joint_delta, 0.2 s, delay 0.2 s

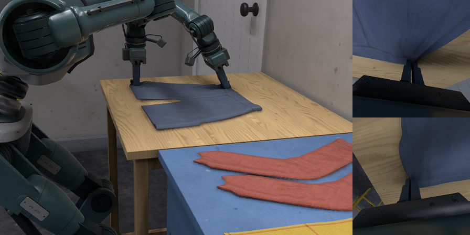R joints 104 -19 -104 86 -75 73 -85, 298 178 815, 0 1 -100, 9 -100 -1, 3. L joints 104 24 -116 88 -102 61 -106, 586 113 818, 42 3 -91, -9 100 0, 5. Torso joints 265. Base. Camera 191 -1270 1212, 16 93 -34, 99 -16 2

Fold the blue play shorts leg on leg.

R516510521507514516500498 L507499506498510510492497 B500500500
